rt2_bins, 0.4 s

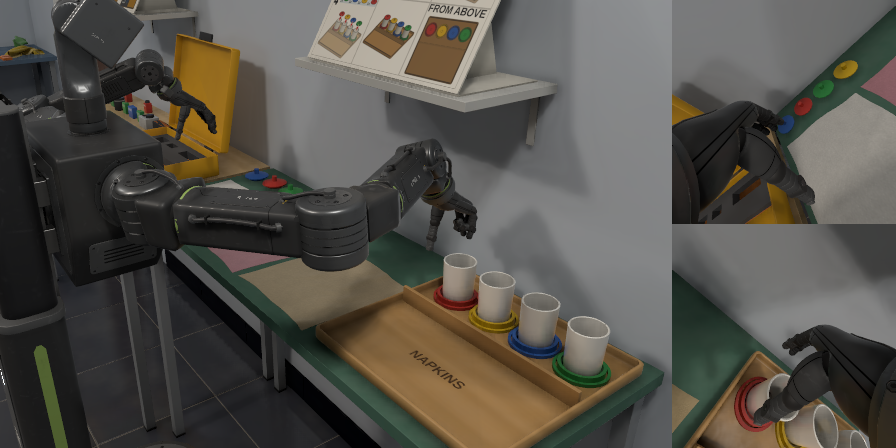R 587 -343 120, 0 0 -100, 100 1 0, 81, tips 13 -8 104, 20 87 105, 5 87 106, -9 34 55, -18 33 50. L 415 404 182, 0 0 -100, -100 0 0, 81, tips 13 10 103, 18 -89 104, 3 -90 105, -11 -90 102, -24 -88 86. Base. Camera -225 -1116 645, 53 74 -41, 81 -58 0

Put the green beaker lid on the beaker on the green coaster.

0 129 167 129 128 128 128 0 128 128 128 128 128 128 128 128 128 128 128 128 128 128 128 128 128 128 128 128 128 0 128 128 128 128 128 128 128 128 128 128 128 128 128 128 128 128 128 128
